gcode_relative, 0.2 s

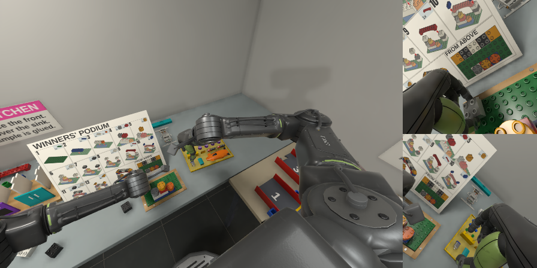R 435 -177 977, 0 -1 -100, 99 12 0, 27, tips 15 17 124, 15 76 125, 6 44 74, -10 40 66, -21 39 59. L 489 21 807, 0 2 -100, -99 -13 0, 15, tips 12 -25 124, 15 -65 125, 6 -45 62, -10 -43 56, -22 -42 51. Base. Camera 94 -43 1439, 62 -36 -70, -50 -87 0

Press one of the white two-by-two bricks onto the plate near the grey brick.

T1 G91 G1 X0.0 Y0.0 Z0.0 A0.0 B0.0 C0.0 S27.1
T2 G91 G1 X-1.5 Y0.8 Z-6.5 A0.2 B0.2 C0.0 S0.0
